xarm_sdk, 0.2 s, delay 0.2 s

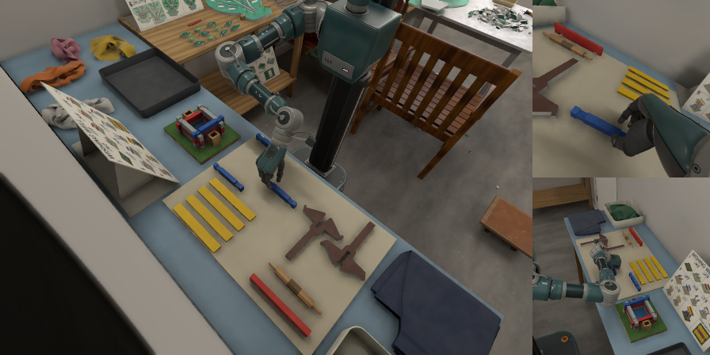R 529 126 51, 0 22 -98, 100 -1 0, 12, tips 15 27 124, 15 66 126, 6 43 74, -10 41 66, -22 39 59. Base. Camera 958 439 835, -44 -36 -82, -70 72 6
arm.set_servo_cartesian([529.3, 126.2, 50.5, -179.7, -12.6, 89.2])
arm.set_gripper_position(109)
arm.move_thumb(15.3, 27.3, 124.3)
arm.move_index(15.1, 65.8, 125.6)
arm.move_middle(6.0, 43.4, 74.3)
arm.move_ring(-9.7, 40.8, 65.5)
arm.move_little(-21.6, 38.9, 59.3)
base.move(0.0, 0.0, 0.0)

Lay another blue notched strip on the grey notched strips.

arm.set_servo_cartesian([529.3, 125.4, 31.7, -180.0, -12.1, 89.2])
arm.set_gripper_position(110)
arm.move_thumb(14.5, 26.6, 124.3)
arm.move_index(14.8, 66.1, 125.6)
arm.move_middle(5.9, 43.2, 73.4)
arm.move_ring(-9.7, 40.8, 65.1)
arm.move_little(-21.2, 38.9, 58.7)
